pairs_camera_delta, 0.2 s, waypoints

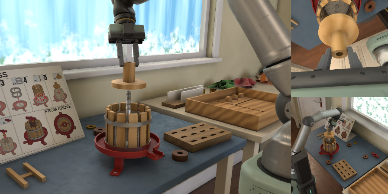R -51 -107 931, 10 97 -23, 96 -4 27, 36. Base. Camera 434, 3 -97 -23

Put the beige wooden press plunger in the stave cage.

position x=+0 y=+7 z=-5 rotation rx=-0.1 ry=+0.0 rz=+0.0 grip=-36 | base forward=+0 left=+0 turn_left=+0.0
